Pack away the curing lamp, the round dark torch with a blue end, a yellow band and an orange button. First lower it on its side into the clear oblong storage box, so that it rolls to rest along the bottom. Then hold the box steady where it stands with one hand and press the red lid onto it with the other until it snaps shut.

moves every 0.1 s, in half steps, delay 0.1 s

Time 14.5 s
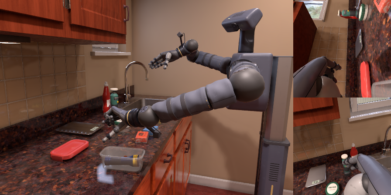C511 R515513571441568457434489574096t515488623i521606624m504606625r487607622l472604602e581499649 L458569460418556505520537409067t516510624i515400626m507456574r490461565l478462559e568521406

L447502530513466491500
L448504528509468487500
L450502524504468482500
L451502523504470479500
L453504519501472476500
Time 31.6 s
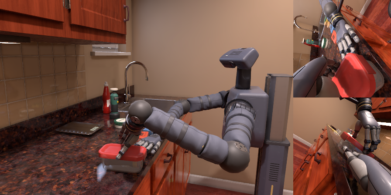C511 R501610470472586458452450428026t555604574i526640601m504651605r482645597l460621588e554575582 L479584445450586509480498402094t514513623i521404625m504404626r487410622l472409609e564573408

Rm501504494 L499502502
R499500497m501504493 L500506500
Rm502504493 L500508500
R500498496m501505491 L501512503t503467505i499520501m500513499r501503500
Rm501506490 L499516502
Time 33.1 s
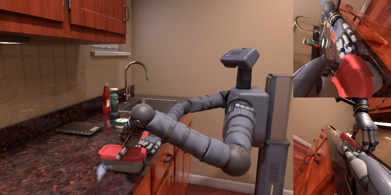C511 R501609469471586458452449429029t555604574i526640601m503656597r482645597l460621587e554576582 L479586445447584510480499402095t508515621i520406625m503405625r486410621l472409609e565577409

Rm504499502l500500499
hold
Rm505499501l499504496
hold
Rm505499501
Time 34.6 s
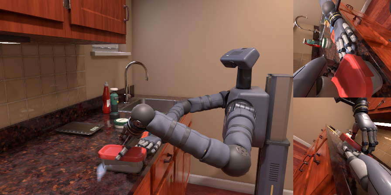C511 R501609469471586457452449429028t555604574i526641601m505653602r482645597l461620588e554576582 L479586445447584510480499402095t508515621i520406625m503405625r486410621l472409609e565577409

Rm502498502l499502497
Rm502498502
Rm502500501
hold
hold
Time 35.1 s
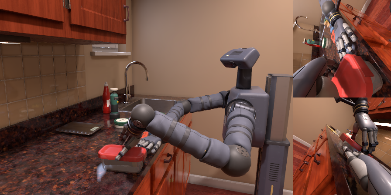C511 R501609469471586457452449429027t555604574i526641601m505652604r482645597l461620589e554576582 L479586445447584510480499402095t508515621i520406625m503405625r486410621l472409609e565577409

Rm501500500
hold
hold
Rm501501499
hold
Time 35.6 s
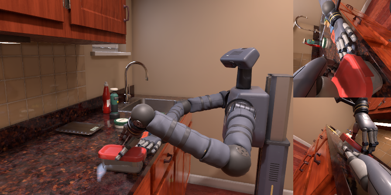C511 R501609469471586457452449429027t555604574i526641601m505652604r482645597l461620589e554576582 L479586445447584510480499402095t508515621i520406625m503405625r486410621l472409609e565577409

hold
Rm501501498
Rm501503496
Rm501501498
Rm501502498
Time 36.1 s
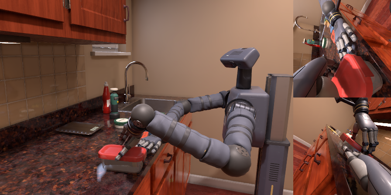C511 R501609469471586458452449429027t555604574i526641601m505652603r482645597l461620589e554576582 L479586445447584510480499402095t508515621i520406625m503405625r486410621l472409609e565577409

R496504498m501502498 L496526500
R497504501m501502497 L496512500t506464506i501516501m501510500r502504500
R498504504 L496504500t502486504i500507501m500504500r501502500
R498502504 L497498501t498501499i499500500m499500500r499500500
Rm499500500 L499496502t497503498i499499500m500499500r499498500l500498499
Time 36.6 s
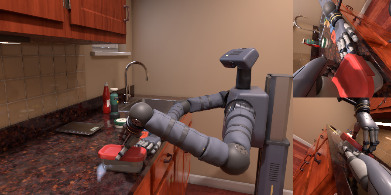C511 R501610470472586458452449428028t555604574i526641600m505654601r482645597l461620589e554576583 L479586445449586510480499402095t511515622i520405625m504404625r487410621l472409609e565575409

R501500503m499500501 L499496502498500499500t497504497i500498500m500497500r499496500l500497499
R502500505 Lt499505497i500496500m500496500r500495500l500495498
R501500507m500499501 L500496500t502507496i500487497m500484496r500484500l499486493
R505500516 L500480500t505507496i501484494m500484495r501480496l499481489
R512498530 L501460498t504503499i501488495r501483496
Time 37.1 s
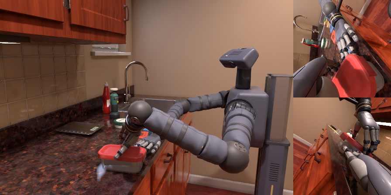C511 R501610471472586458452450428028t555604574i526641600m505654602r482645597l461620588e554575584 L478585445450586509480498402096t508521618i520398624m503397625r486402622l473404607e564574409

R518490549 L500434491500500504500t499498501r501492496l499490493
R524482563 L497416483501500507500t502495503r501497499l500496497
R529470568 L495414469503500513500t502496502l500497498
R529462568 L493422456504500515500
R528456561 L494440459502500514500t502500500
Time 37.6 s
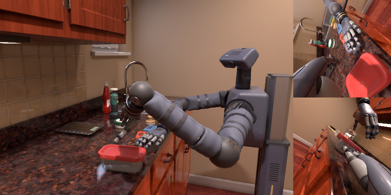C511 R507605484472586458452450428028t555604574i526641600m505653602r482645597l461620588e554575599 L477567441445583510480498402096t513520619i521386619m503385620r487385617l472390598e558571412

R525456553 L496460471502500510500
R521464539 L498480486501500507500
R513476527 L498494495
R506488514
hold
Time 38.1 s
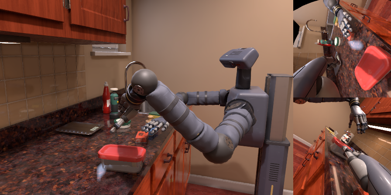C511 R513596497472586458452450428028t555604574i526641600m505653602r482645597l461620588e556569613 L476557434439578512479499402096t515520619i521386619m503385620r487385617l472388597e554569414

hold
hold
hold
hold
hold
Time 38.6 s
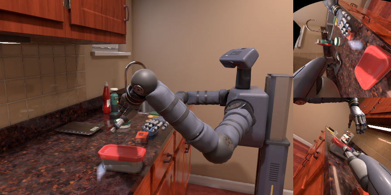C511 R513595498472587458452450428028t555604574i526641600m505653602r482645597l461620588e557568614 L476557434438578512480498402096t515520619i521386619m503385620r487385617l472388597e554569414

hold
hold
hold
hold
hold
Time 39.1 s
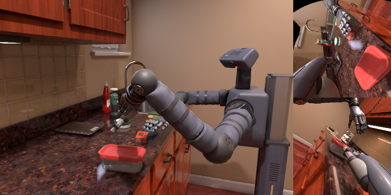C511 R513595498472587458452450428028t555604574i526641600m505653602r482645597l461620588e557568614 L476557434438578512480498402096t515520619i521386619m503385620r487385617l472388597e554569414

done
